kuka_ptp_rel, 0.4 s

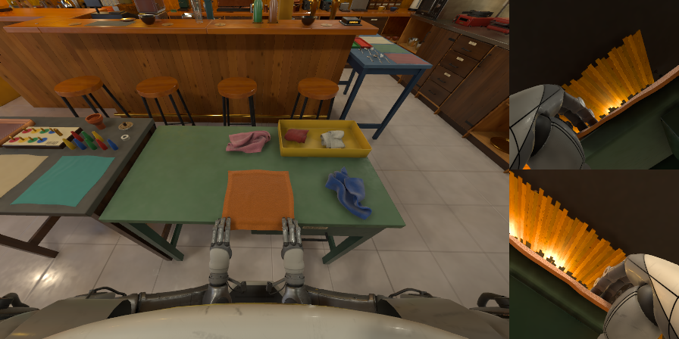R joints 5 33 -81 88 -104 -93 125, 375 -118 770, 97 0 -24, 24 1 97, 71, tips 12 9 134, 25 96 135, 7 96 135, -11 94 131. L joints 6 31 -82 87 -105 -93 125, 376 104 770, 97 -1 -23, -23 0 -97, 69, tips 12 -10 134, 25 -95 136, 7 -96 135, -11 -93 131. Torso joints 721. Base. Head 0 50. Camera 129 0 1415, 64 0 -77, 0 -100 0

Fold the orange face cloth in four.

R: PTP_REL {A1 0.65, A2 -1.71, A3 0.30, A4 -5.25, A5 -4.40, A6 -4.21, A7 2.93}
R: GRIP(60.5)
R: SET_thumb({thumb_x 0.4, thumb_y 4.8, thumb_z 0.0})
R: SET_index({index_x -0.9, index_y -3.4, index_z 0.0})
R: SET_middle({middle_x 0.0, middle_y -2.0, middle_z -0.1})
R: SET_ring({ring_x 0.0, ring_y -2.4, ring_z 0.0})
L: PTP_REL {A1 0.55, A2 -2.03, A3 0.48, A4 -5.54, A5 -4.46, A6 -4.52, A7 2.77}
L: GRIP(65.2)
L: SET_thumb({thumb_x 0.1, thumb_y -1.8, thumb_z 0.0})
L: SET_index({index_x 0.2, index_y -2.2, index_z -0.1})
L: SET_middle({middle_x 0.0, middle_y -0.6, middle_z 0.2})
